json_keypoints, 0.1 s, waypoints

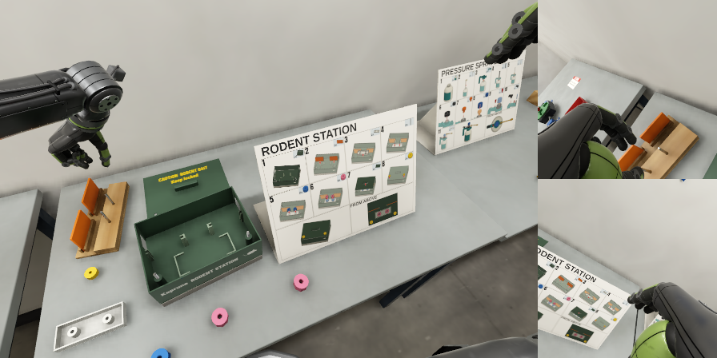R 318 -375 477, 0 0 -100, 100 0 0, 96, tips 15 -12 123, 21 106 124, 4 106 125, -13 107 122, -28 104 102. L 588 289 203, 0 1 -100, -24 -97 -1, 28, tips 15 -25 124, 24 -68 125, 7 -68 125, -10 -40 66, -21 -39 60. Base. Camera 99 -17 627, 64 -13 -76, -20 -98 0
{"right": {"points": [318.4, -375.2, 597.0, 260.3, -375.0, 477.0, 376.3, -374.9, 476.9], "thumb": [14.9, -12.0, 123.1], "index": [21.1, 105.6, 124.2], "middle": [3.9, 106.3, 125.3], "ring": [-12.5, 106.7, 121.6], "little": [-28.1, 104.3, 102.2]}, "left": {"points": [588.0, 288.1, 323.0, 582.1, 266.0, 202.8, 593.5, 312.2, 203.2], "thumb": [15.3, -25.4, 124.1], "index": [23.6, -67.9, 125.3], "middle": [6.5, -68.1, 125.1], "ring": [-9.8, -40.2, 66.4], "little": [-21.3, -39.1, 60.1]}, "base": [0.0, 0.0, 0.000]}

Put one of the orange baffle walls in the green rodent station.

{"right": {"points": [318.0, -374.8, 597.2, 260.1, -374.8, 477.1, 376.1, -374.7, 477.2]}, "left": {"points": [604.5, 329.1, 286.2, 603.0, 306.6, 166.0, 607.5, 353.3, 166.4], "thumb": [15.3, -26.2, 124.2], "index": [23.8, -67.2, 125.5], "middle": [6.6, -67.5, 125.5], "ring": [-9.1, -40.2, 66.2], "little": [-21.1, -39.1, 60.4]}, "base": [-0.1, 0.0, 0.000]}
